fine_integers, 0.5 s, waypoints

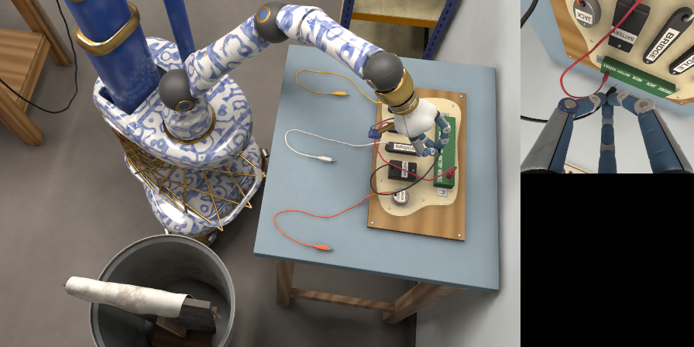R 693 173 136, 62 13 -78, -25 97 -3, 3, tips 0 -10 146, 8 4 145, -8 5 146. Base. Camera 707 -436 1163, -26 29 -92, 80 60 -3
69261,17316,13609,-3202,24410,655,276,0,-1002,14618,758,448,14480,-768,528,14612,0,0,0

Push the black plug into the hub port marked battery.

72637,21215,9897,-8153,23477,-1744,0,0,-824,14537,704,432,14454,-531,275,14473,-1,5,-4
